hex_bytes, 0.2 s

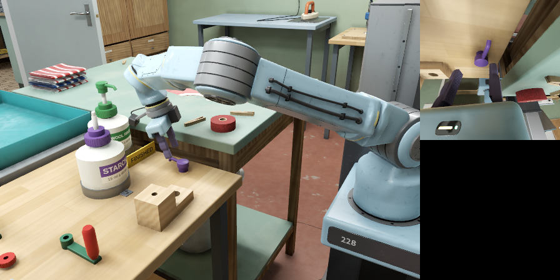R -112 408 851, 29 96 -5, 17 0 99, 53. Base. Camera 475, -2 43 90, 100 4 0

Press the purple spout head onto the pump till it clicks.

7F6800810800800800440800800800
